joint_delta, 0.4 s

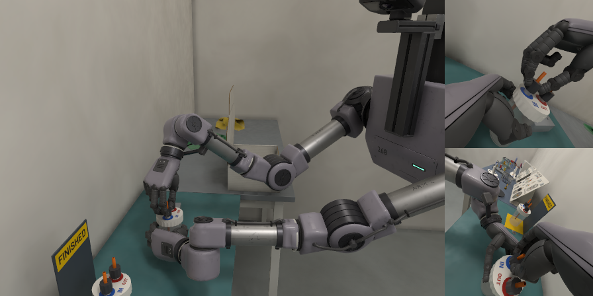R joints 53 -3 75 26 -101 -37, 666 -164 143, -1 0 -100, 63 77 -1, 15, tips 14 32 124, 22 63 125, 5 61 125, -11 40 61, -27 37 55. L joints 51 -20 38 61 -54 0, 659 -180 73, -27 -92 -28, -96 28 -1, 56, tips 15 -14 124, 24 -84 125, 5 -85 125, -14 -84 121, -34 -77 109. Torso joints 406. Base. Camera 732 624 594, -25 -91 -33, -96 27 0

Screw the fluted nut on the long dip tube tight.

R431383570106594892485t502514495i499492497m500494497r500500497l500501497 L494500504495498506485t507441473i499534492m499522496r497509499l500500500 B500500500
